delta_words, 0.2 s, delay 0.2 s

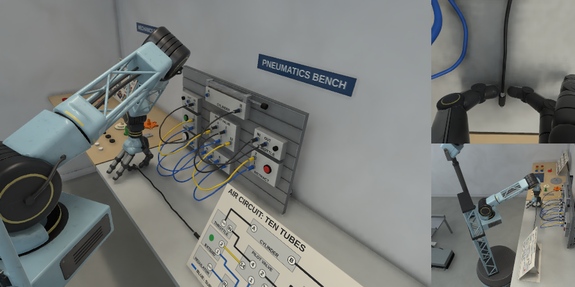R -337 758 1081, -3 100 -3, -75 -4 -66, 14, tips 0 -20 157, 30 122 159, 0 18 160, -30 125 157. Base. Camera 769, 3 49 87, 100 -5 0

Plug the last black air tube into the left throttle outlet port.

R right 1 down 7 tipaway 0 open 1t500500500i500504497m500501500r500500500
